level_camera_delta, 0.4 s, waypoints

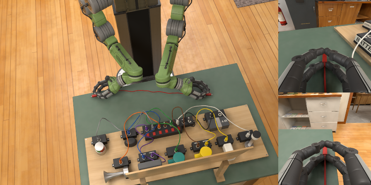R -350 1467 835, -89 40 -21, -23 0 97, 0, tips 18 -5 146, 18 6 145, -18 9 146, -18 -8 147. L 249 1468 817, 91 41 -11, -13 0 -99, 0, tips 18 5 147, 18 -7 147, -18 -9 147, -18 10 147. Base. Camera 1496, -7 87 49, 100 8 0

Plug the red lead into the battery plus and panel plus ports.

R511460502505489488500t500532477i500457465m500453462r500547461 L489461500504511513500t500488494i500516492m500516492r500482492 B500500500
